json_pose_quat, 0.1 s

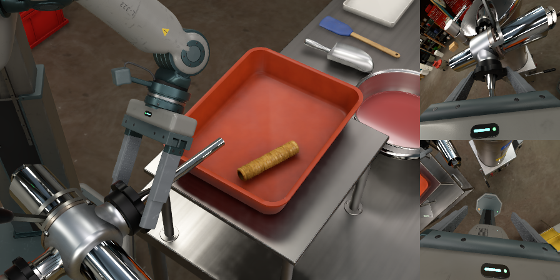R 362 29 367, 0 0 -100, 0 -100 0, 128. L 590 387 147, 66 -39 -65, -73 -55 -41, 91. Camera 1138 465 944, -65 6 -76, 11 99 -2
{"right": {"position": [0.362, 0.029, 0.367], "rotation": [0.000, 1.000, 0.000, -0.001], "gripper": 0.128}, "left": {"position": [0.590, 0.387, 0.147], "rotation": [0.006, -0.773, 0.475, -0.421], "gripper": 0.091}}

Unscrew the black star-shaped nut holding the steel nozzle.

{"right": {"rotation": [0.000, 1.000, 0.000, 0.000]}, "left": {"position": [0.590, 0.386, 0.146], "rotation": [-0.043, -0.793, 0.460, -0.398], "gripper": 0.081}}
